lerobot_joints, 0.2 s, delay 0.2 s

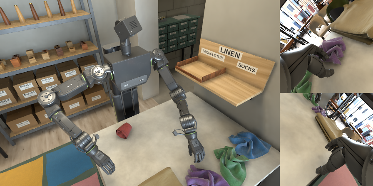R joints 49 85 -79 108 83 -20 -9, 453 -358 76, 9 5 -99, 86 50 10, 65, tips 12 1 105, 18 78 105, 3 78 105, -11 78 102, -23 77 91. L joints 41 9 -38 73 14 -65 26, 647 64 69, 7 -1 -100, -98 17 -7, 33, tips 13 -16 104, 18 -62 105, 4 -62 105, -11 -63 102, -23 -64 91. Torso joints 716. Base. Camera 1002 -393 907, -73 35 -58, 48 87 -8
{"right_j1.pos": 48.9, "right_j2.pos": 84.8, "right_j3.pos": -79.2, "right_j4.pos": 108.2, "right_j5.pos": 82.8, "right_j6.pos": -20.0, "right_j7.pos": -9.2, "right_grip.pos": 80, "right_thumb_x.pos": 12.1, "right_thumb_y.pos": 0.7, "right_thumb_z.pos": 104.8, "right_index_x.pos": 17.9, "right_index_y.pos": 78.0, "right_index_z.pos": 105.5, "right_middle_x.pos": 3.5, "right_middle_y.pos": 78.2, "right_middle_z.pos": 105.4, "right_ring_x.pos": -10.8, "right_ring_y.pos": 78.4, "right_ring_z.pos": 102.3, "right_little_x.pos": -22.7, "right_little_y.pos": 77.0, "right_little_z.pos": 90.9, "left_j1.pos": 41.3, "left_j2.pos": 9.3, "left_j3.pos": -37.9, "left_j4.pos": 73.4, "left_j5.pos": 14.0, "left_j6.pos": -64.7, "left_j7.pos": 25.7, "left_grip.pos": 41, "left_thumb_x.pos": 12.9, "left_thumb_y.pos": -16.3, "left_thumb_z.pos": 104.2, "left_index_x.pos": 17.8, "left_index_y.pos": -61.8, "left_index_z.pos": 105.1, "left_middle_x.pos": 3.7, "left_middle_y.pos": -62.5, "left_middle_z.pos": 105.0, "left_ring_x.pos": -10.6, "left_ring_y.pos": -63.0, "left_ring_z.pos": 102.3, "left_little_x.pos": -23.4, "left_little_y.pos": -64.2, "left_little_z.pos": 91.3, "t1.pos": 716.2, "forward.pos": 0.0, "left.pos": 0.0, "turn_left.pos": 0.0}

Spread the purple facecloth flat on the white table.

{"right_j1.pos": 48.9, "right_j2.pos": 84.8, "right_j3.pos": -79.3, "right_j4.pos": 108.2, "right_j5.pos": 82.6, "right_j6.pos": -19.9, "right_j7.pos": -9.0, "right_grip.pos": 80, "right_thumb_x.pos": 12.2, "right_thumb_y.pos": 1.0, "right_thumb_z.pos": 104.8, "right_index_x.pos": 17.9, "right_index_y.pos": 77.6, "right_index_z.pos": 105.4, "right_middle_x.pos": 3.5, "right_middle_y.pos": 78.1, "right_middle_z.pos": 105.4, "right_ring_x.pos": -10.8, "right_ring_y.pos": 78.0, "right_ring_z.pos": 102.3, "right_little_x.pos": -23.2, "right_little_y.pos": 79.5, "right_little_z.pos": 89.8, "left_j1.pos": 47.5, "left_j2.pos": 2.1, "left_j3.pos": -38.8, "left_j4.pos": 51.9, "left_j5.pos": 13.4, "left_j6.pos": -57.1, "left_j7.pos": 26.0, "left_grip.pos": 37, "left_thumb_x.pos": 12.9, "left_thumb_y.pos": -18.4, "left_thumb_z.pos": 104.2, "left_index_x.pos": 17.8, "left_index_y.pos": -60.5, "left_index_z.pos": 105.2, "left_middle_x.pos": 3.7, "left_middle_y.pos": -62.0, "left_middle_z.pos": 105.0, "left_ring_x.pos": -10.6, "left_ring_y.pos": -62.6, "left_ring_z.pos": 102.3, "left_little_x.pos": -23.4, "left_little_y.pos": -63.9, "left_little_z.pos": 91.3, "t1.pos": 716.6, "forward.pos": 0.0, "left.pos": 0.0, "turn_left.pos": 0.0}
